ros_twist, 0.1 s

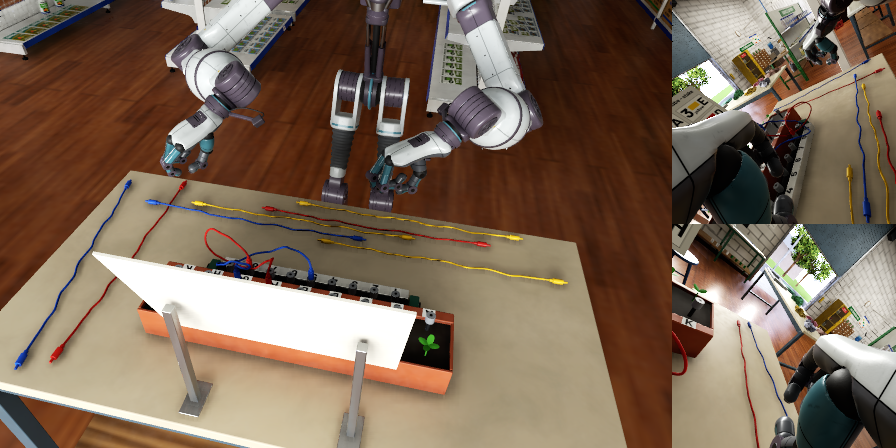R 727 -354 169, 11 -30 -95, 82 -51 26, 9, tips 24 38 133, 26 79 136, 8 55 93. L 721 149 197, 16 -18 -97, -50 84 -23, 12, tips 24 -35 133, 26 -81 135, 9 -54 92. Base. Camera 1590 177 861, -74 -13 -66, -20 98 4

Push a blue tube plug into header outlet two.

right_twist: {linear: {x: -0.094, y: -0.194, z: -0.010}, angular: {x: 0.27, y: -0.04, z: -0.64}}
right_gripper: {position: 0.009}
right_thumb: {thumb_x: 0.000, thumb_y: 0.000, thumb_z: 0.000}
right_index: {index_x: 0.000, index_y: 0.000, index_z: 0.000}
right_middle: {middle_x: 0.000, middle_y: 0.000, middle_z: 0.000}
left_twist: {linear: {x: -0.014, y: 0.019, z: 0.033}, angular: {x: 0.38, y: -0.29, z: -0.11}}
left_gripper: {position: 0.012}
left_thumb: {thumb_x: 0.000, thumb_y: 0.000, thumb_z: 0.000}
left_index: {index_x: 0.000, index_y: 0.000, index_z: 0.000}
left_middle: {middle_x: 0.000, middle_y: 0.000, middle_z: 0.000}
cmd_vel: {linear: {x: 0.000, y: 0.000}, angular: {z: 0.00}}
